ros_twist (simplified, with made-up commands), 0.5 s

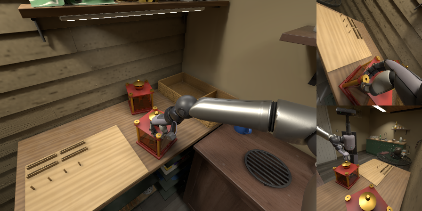R 512 -16 155, -1 -2 -100, 60 80 -2, 16, tips 11 25 104, 20 54 105, 6 54 104, -9 34 51. Base. Camera 137 -5 594, 79 -2 -61, -2 -100 0

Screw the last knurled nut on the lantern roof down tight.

twist: {linear: {x: 0.001, y: -0.001, z: -0.001}, angular: {x: 0.00, y: -0.01, z: -1.80}}
gripper: {position: 0.001}
thumb: {thumb_x: 0.002, thumb_y: 0.001, thumb_z: 0.001}
index: {index_x: 0.000, index_y: 0.000, index_z: 0.000}
middle: {middle_x: -0.001, middle_y: 0.000, middle_z: 0.002}
ring: {ring_x: 0.000, ring_y: 0.001, ring_z: -0.003}
cmd_vel: {linear: {x: 0.000, y: 0.000}, angular: {z: 0.000}}
